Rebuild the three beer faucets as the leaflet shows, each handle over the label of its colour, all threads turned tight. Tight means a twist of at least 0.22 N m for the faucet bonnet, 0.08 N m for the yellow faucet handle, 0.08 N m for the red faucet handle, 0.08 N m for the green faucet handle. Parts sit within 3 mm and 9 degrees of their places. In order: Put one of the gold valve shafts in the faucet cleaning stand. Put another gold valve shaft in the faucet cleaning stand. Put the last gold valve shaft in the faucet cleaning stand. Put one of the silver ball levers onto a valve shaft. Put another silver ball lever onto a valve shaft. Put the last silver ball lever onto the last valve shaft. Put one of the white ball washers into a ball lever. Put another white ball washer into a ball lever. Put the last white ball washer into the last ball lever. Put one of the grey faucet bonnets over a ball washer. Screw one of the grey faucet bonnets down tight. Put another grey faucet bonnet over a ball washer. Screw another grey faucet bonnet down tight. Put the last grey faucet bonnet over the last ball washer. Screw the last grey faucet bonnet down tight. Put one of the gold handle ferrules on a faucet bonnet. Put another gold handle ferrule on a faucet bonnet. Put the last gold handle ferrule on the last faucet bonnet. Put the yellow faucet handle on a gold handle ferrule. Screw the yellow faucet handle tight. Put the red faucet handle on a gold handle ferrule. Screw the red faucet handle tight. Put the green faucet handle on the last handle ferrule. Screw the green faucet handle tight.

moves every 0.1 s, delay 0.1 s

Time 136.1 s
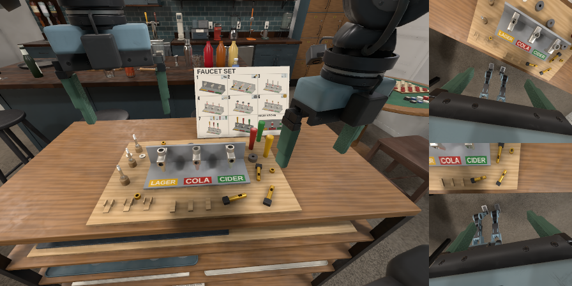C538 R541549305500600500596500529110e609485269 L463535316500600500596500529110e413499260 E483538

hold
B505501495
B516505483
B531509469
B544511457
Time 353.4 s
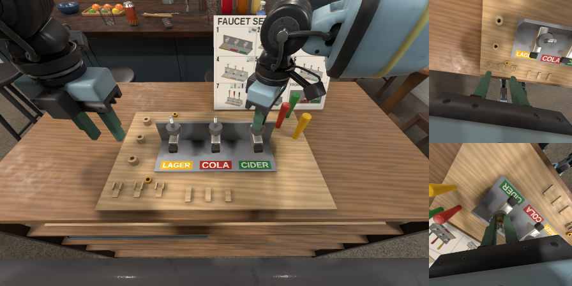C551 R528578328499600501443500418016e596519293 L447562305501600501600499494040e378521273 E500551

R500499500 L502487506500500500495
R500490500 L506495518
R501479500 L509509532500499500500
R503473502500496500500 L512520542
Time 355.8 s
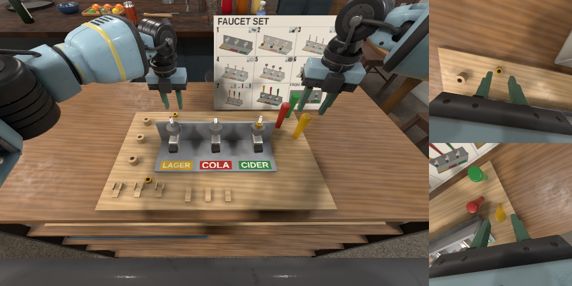C551 R565578342499600501597501475044e615529284 L464594367502600501600498500035e423538301 E500551

L498510500
L497520501500500501500
L498523501
L500519500
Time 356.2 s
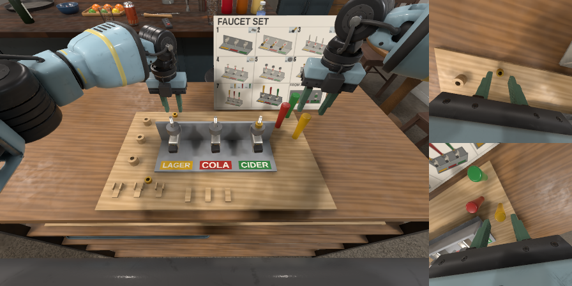C551 R565578342499600501597501475044e615529284 L464597367501600500600499500035e423540301 E500551

L500511500
hold
hold
hold
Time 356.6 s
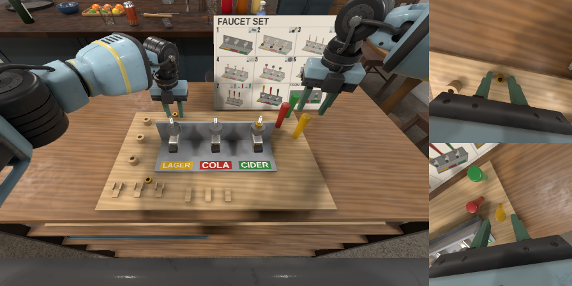C551 R565578342499600501597501475044e615529284 L464604367501600500600499500035e424543301 E500551

hold
L500500500499500500465
hold
hold
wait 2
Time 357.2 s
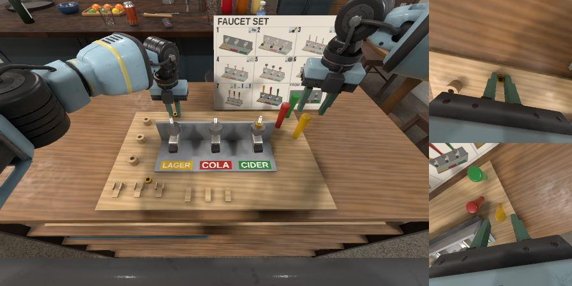C551 R565578342499600500597501475044e615529284 L464604367501600500600499500017e424543301 E500551

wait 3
L500495499
L501485498
L508474491501500500500
L519466480503500500500
L527462471503501500500
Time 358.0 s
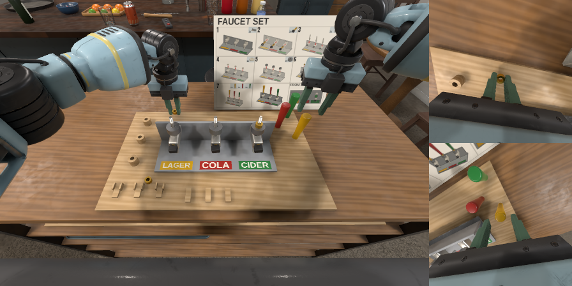C551 R565578342499600500597501475044e615529284 L465598365501600500600499500017e422539300 E500551

L530462466503500500500
L532464464503500500500
L532464464503500500500
L533463465503500499500e507473497
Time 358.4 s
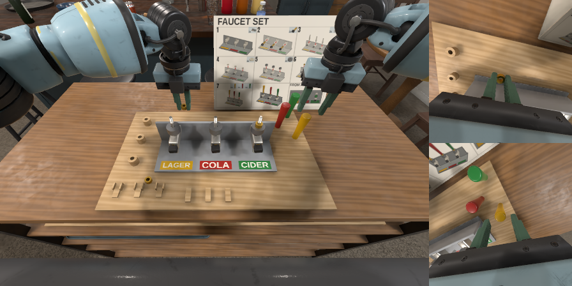C551 R565578342499600500597501475044e615529284 L478581351500600506600500499017e418529299 E500551

L533463465502500500500e512472496
L531465465502500500500e512477496
L529467468503500500500
L523479475502500500500
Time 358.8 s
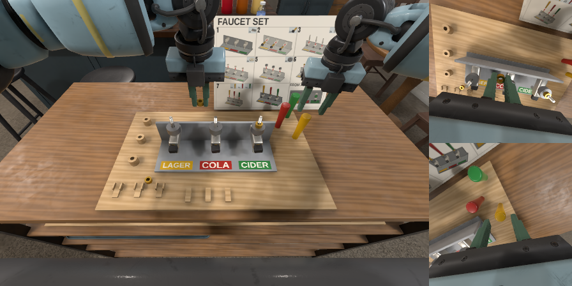C551 R565578342499600501597501475044e615529284 L490567337500599511600500499017e422518297 E500551

R500499500 L516492482
L509506490501500500500
L504513496
L501512499
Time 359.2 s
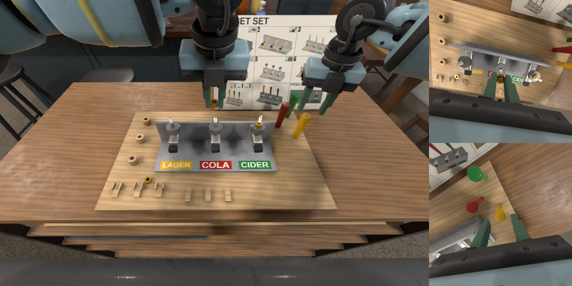C551 R565578342499600501597501475044e615529284 L500560327500599514600500500017e426514297 E500551

hold
hold
hold
hold
hold
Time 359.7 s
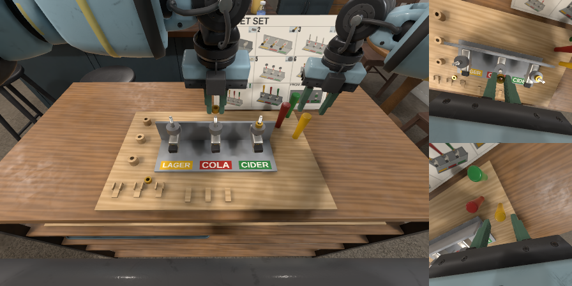C551 R565578342499600500597501475044e615529284 L500563327500599514600500500017e426516297 E500551

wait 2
L500501501
L500504501
L500506501
L500506501
L500505501
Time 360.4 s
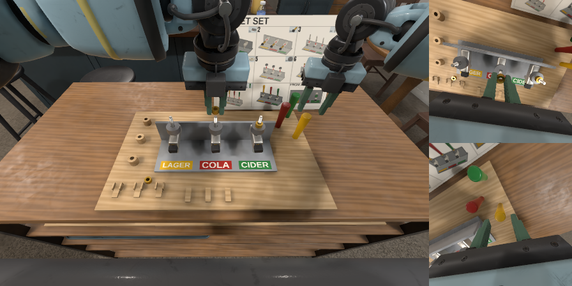C551 R565578342499600500597501475044e615529284 L500564327500599514600500500017e426516297 E500551

L500505500
L500506500
L500506500
L500506500
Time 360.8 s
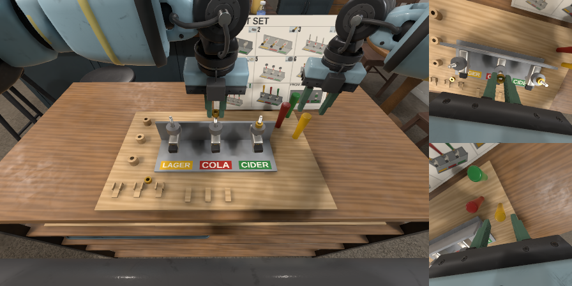C551 R565578342499600500597501475044e615529284 L500567327500599514600500500017e426518298 E500551

L500505500
L500505500
L500506499
L500506499
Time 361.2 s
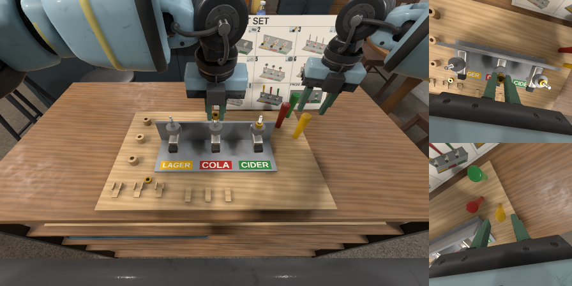C551 R565578342499600500597501475044e615529284 L500570327500599514600500500017e426519298 E500551

L500505500
L500505500
L500505500
L500505500499500500500
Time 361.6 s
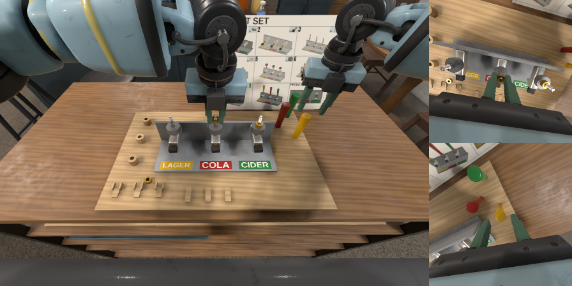C551 R565578342499600500597501475044e615529284 L500572327500599514600500500017e426520298 E500551

L500505500497500500500
L500504500495500500500
L500504500493500500500
L500504500492500500500
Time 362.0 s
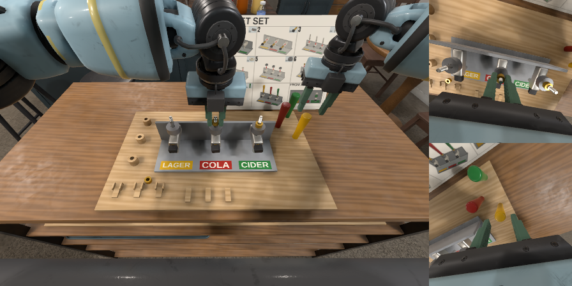C551 R565578342499600500597501475044e615529284 L500574327500599510600500500017e426522299 E500551

L500504500494500500500
L500504501496500500500
L500503500
hold
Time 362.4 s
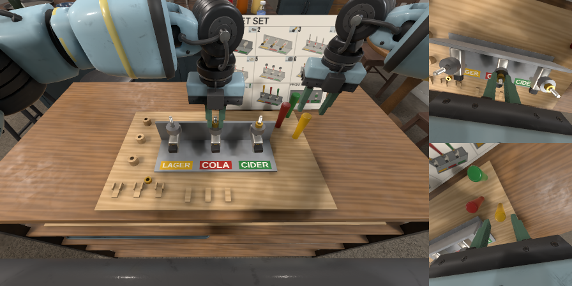C551 R565578342499600500597501475044e615529284 L500576327500600501600500500017e428524299 E500551

hold
L500500500500500500515
hold
hold
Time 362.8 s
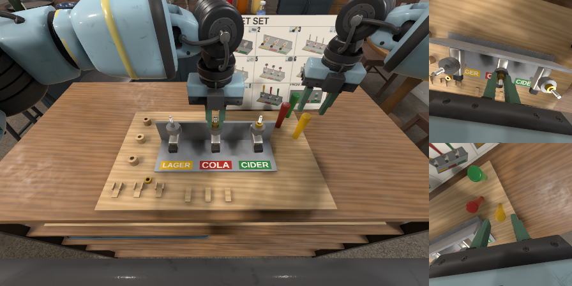C551 R565578342499600501597501475044e615529284 L500576327500600500600500500022e428525300 E500551

hold
hold
L500493500
L500482500
L497474499
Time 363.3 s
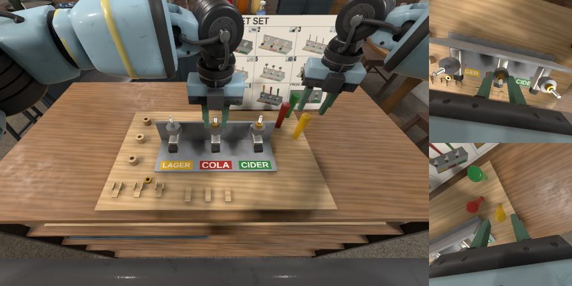C551 R565578342499600500597501475044e615529284 L500575327500600500600500500032e428524299 E500551

L492472496500500500503
L488478494e488487495
L485492492e483492495
L477505488
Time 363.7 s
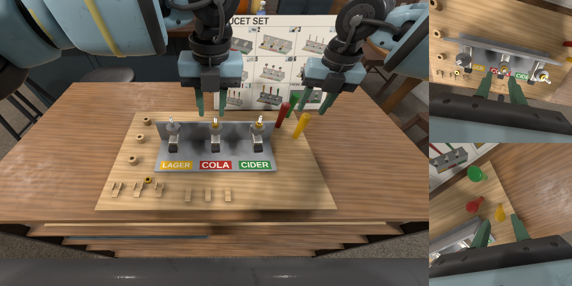C551 R565578342499600500597501475044e615529284 L498565326500600500600500499035e425519298 E500551

L466515483
L458521479
L453527476499499500500
L452531475
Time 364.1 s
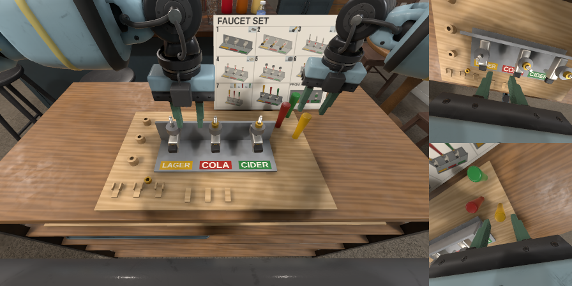C551 R565578342499600500597501475044e615529283 L486568320500600501600500500035e410521294 E500551

L452533475e450515477
L456533476
L463532479
L474529486500499500500
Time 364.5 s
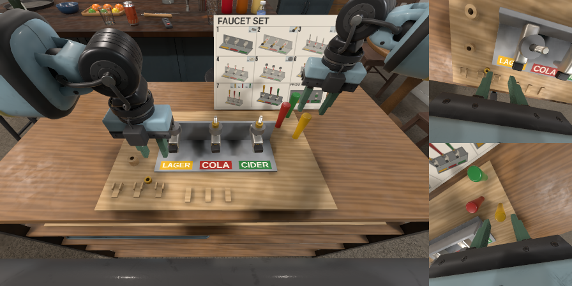C551 R565578342499600501597501475044e615529284 L463584308500600501600500501035e389528285 E500551

L487522494
L496512498
L499505499
hold
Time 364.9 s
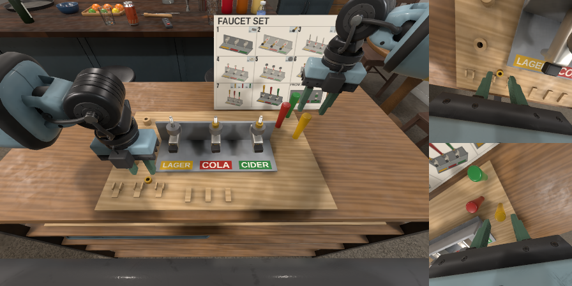C551 R565578342499600500597501475044e615529283 L455594304501600501600499501035e382534280 E500551

hold
hold
L501501501
L501510501
L500519500
